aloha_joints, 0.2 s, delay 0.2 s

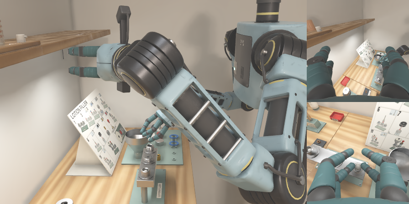R joints -18 19 -24 132 -1 -60 103, 427 -103 181, 71 26 -66, 35 -94 0, 15, tips 19 -16 131, 19 16 131, -19 14 131, -19 -14 131. L joints 17 41 31 107 -67 86 -134, 461 310 533, 48 -87 -10, -88 -48 -9, 112, tips 19 66 131, 19 -66 131, -19 -66 131, -19 66 131. Torso joints 829. Base. Camera 323 864 619, 8 -95 -30, -100 -7 -3
[0.305, 0.721, 0.536, 1.873, -1.172, 1.498, -2.340, 1.00, 0.019, 0.066, 0.131, 0.019, -0.066, 0.131, -0.019, -0.066, 0.131, -0.019, 0.066, 0.131, -0.311, 0.337, -0.420, 2.310, -0.012, -1.040, 1.800, 0.13, 0.019, -0.016, 0.131, 0.019, 0.016, 0.131, -0.019, 0.014, 0.131, -0.019, -0.014, 0.131, 0.829, 0.000, 0.000, 0.000]

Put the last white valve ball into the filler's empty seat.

[0.305, 0.721, 0.536, 1.873, -1.172, 1.498, -2.340, 1.00, 0.019, 0.066, 0.131, 0.019, -0.066, 0.131, -0.019, -0.066, 0.131, -0.019, 0.066, 0.131, -0.314, 0.330, -0.424, 2.259, -0.020, -0.990, 1.800, 0.13, 0.019, -0.016, 0.131, 0.019, 0.016, 0.131, -0.019, 0.010, 0.130, -0.019, -0.011, 0.130, 0.829, 0.000, 0.000, 0.000]
